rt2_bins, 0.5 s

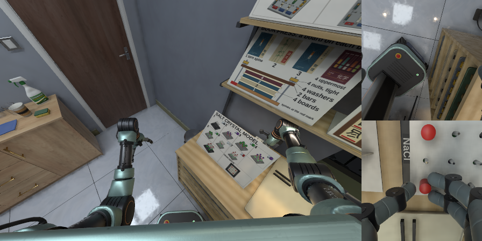R 498 -575 886, 0 0 -100, 68 -73 0, 13, tips 0 -15 146, 12 15 147, -12 15 147. L 475 213 965, 0 0 -100, 73 -68 0, 126, tips 0 75 145, 12 -74 147, -12 -74 147. Base. Camera 132 -5 1618, 65 -3 -76, -4 -100 0

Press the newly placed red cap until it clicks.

0 128 128 137 128 128 128 228 128 128 128 128 128 128 128 128 128 128 128 128 128 128 128 0 128 128 128 128 128 128 128 128 128 128 128 128
